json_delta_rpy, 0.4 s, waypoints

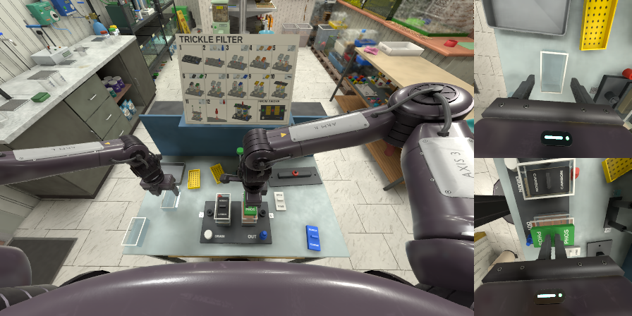R 363 -48 169, 0 0 -100, 100 -1 0, 7. L 430 304 88, 0 -1 -100, 0 -100 1, 74. Base. Head 0 52. Camera 131 2 724, 61 0 -79, 0 -100 0

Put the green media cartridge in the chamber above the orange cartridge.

{"right": {"position": {"x": -1.0, "y": 0.8, "z": -10.4}, "grip": 0.00}, "left": {"position": {"x": -0.1, "y": 0.7, "z": -14.9}, "rotation": {"roll": 0.4, "pitch": 0.0, "yaw": 0.0}}, "base": {"forward": -0.1, "left": 0.1, "turn_left": 0.0}, "head": {"pan": -0.1, "tilt": 0.0}}
